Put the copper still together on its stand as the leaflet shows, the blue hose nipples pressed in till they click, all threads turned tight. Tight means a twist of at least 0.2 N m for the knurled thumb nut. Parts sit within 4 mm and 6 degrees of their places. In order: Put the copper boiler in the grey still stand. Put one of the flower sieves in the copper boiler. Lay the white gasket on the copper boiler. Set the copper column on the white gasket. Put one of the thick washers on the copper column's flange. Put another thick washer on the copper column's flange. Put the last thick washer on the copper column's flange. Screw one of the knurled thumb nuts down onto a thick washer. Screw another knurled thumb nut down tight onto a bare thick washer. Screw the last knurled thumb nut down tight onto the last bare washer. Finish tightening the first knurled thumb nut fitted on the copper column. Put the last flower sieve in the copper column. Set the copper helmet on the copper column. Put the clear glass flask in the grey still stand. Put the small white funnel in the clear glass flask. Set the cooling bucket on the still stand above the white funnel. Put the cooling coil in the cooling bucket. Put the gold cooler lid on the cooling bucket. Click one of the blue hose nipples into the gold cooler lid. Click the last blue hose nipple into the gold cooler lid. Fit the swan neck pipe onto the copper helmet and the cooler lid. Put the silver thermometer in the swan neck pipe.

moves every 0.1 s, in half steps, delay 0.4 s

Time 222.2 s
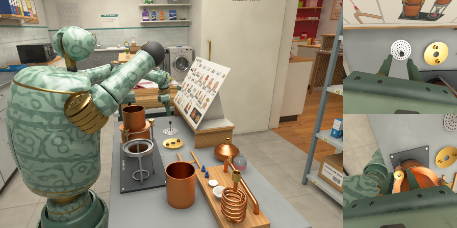C521 R440600507501600500597499523035e483517458 L492614550515599499499499400040e416549571

R501428496500492500500
R502436490500480500500
R501448482500464500500
R504462476500448500500
R507476471498438500500
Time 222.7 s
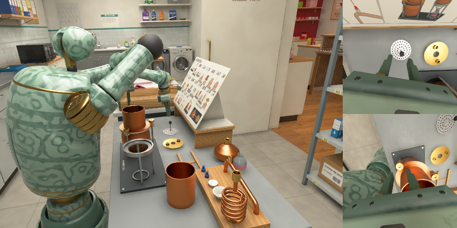C521 R440584507500600500597500524035e482511453 L492614550515599499499499400040e416549571

R506486466498432500500
R506490466500432500500
R506490466500432500500
R506492466500432500500
R505494468498432500500
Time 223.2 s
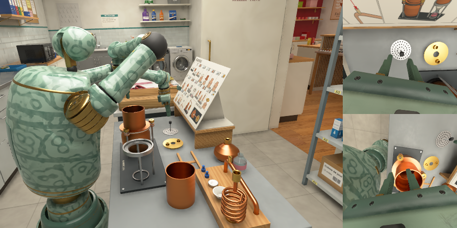C521 R442574502500600500579500562035e486510447 L492614550515599499499499400040e416549571

R505496468498432498500
R505498468500432498500
R506500466500432500500
R508502467500432500500
R506506466498432500500
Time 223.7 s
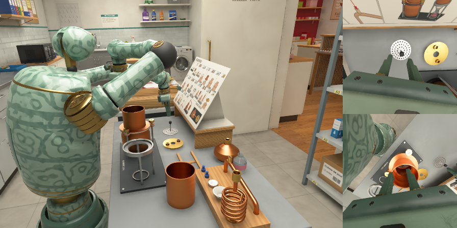C521 R443572493500600500528500596035e494517443 L492614550515599499499499400040e416549571

R506508466498434500500
R506512466500432500500
R505514468500432500500
R505518468500432500500
R507528469500434500500e519560497
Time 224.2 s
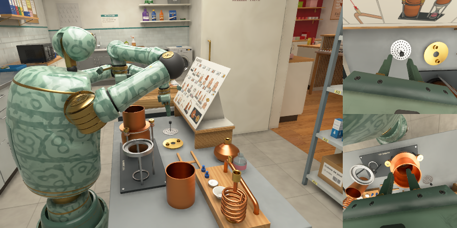C521 R445573485501600500467500594035e500526441 L492614550515599499499499400040e416549571

R507542469500436500500
R505560472498444500500e515564495
R504570478498454498500e514562492
R503566482500468498500
R502550488500480500500
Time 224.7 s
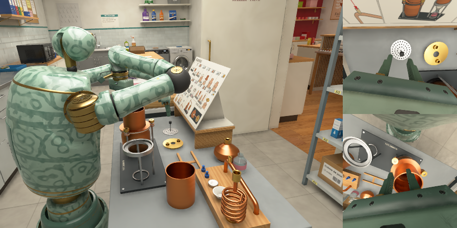C521 R447578477500600500418500558035e505538439 L492614550515599499499499400040e416549571

R499526494500490500500
R498508498
hold
hold
hold
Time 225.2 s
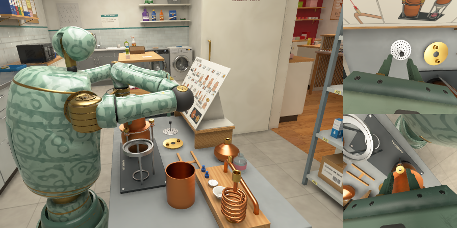C521 R448594472500600499404501529035e508554438 L492614550515599499499499400040e416549571

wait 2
R498500500500494500500
R500504502500486500500
R500506502500478500500
R500508502500470500500
R498510500500466500500e500510500
R500510500500464500500e500510500
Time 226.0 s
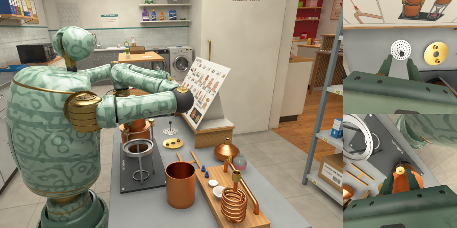C521 R448594472501600500404501527035e508556438 L492614550515599499499499400040e416549571

R500510500500464500500e500510498
R500510500500464500500e500510498
R498510500502462500500e498512500
R498510500502462500500
R500510500500464500500
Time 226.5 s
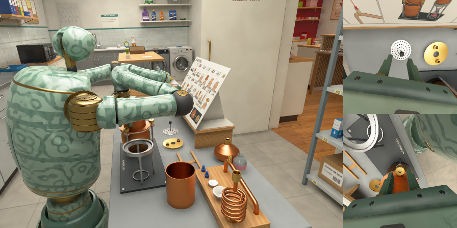C521 R448596473501600500400501501035e508559438 L492614550515599499499499400040e416549571

R500510498500464500500e500510498
R498510498500466500500e500506498
R498508500500468500500e500504498
R500506500500476500500e500502498
R500504500500492500491
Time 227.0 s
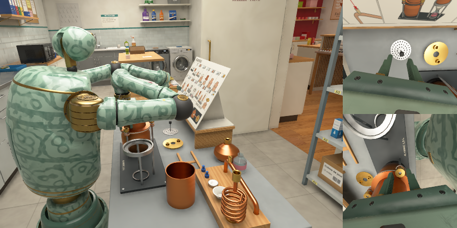C521 R448599473501600500405500468035e508564438 L492614550515599499499499400040e416549571

R498504500500540500500
R498500500500590500482
R500500500500618498500
R500500500500626498500
R500498500500626500500e502444488
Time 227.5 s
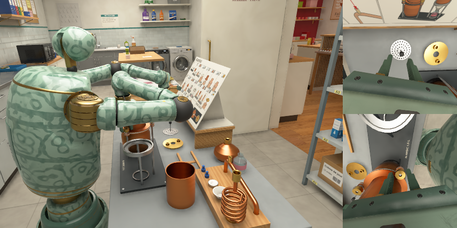C521 R448601473501600500415500447030e508564438 L492614550515599499499499400040e416550571

R500498500500626500500
R500498500500626500500
R500498500500608498510
R500498500500524500500e498492500
R500498500500434500500
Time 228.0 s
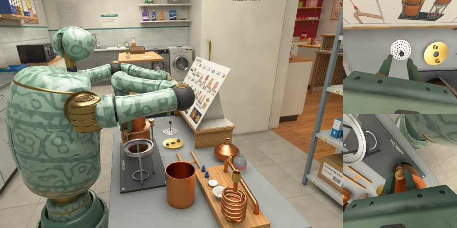C521 R448602473500600500408500539026e509551435 L492614550515599499499499400040e416549571

R500500500500388500500
R498498500500378500500e502558511
R498498500500376500500
R498500498500376500500
R500500498500376500496e492556511
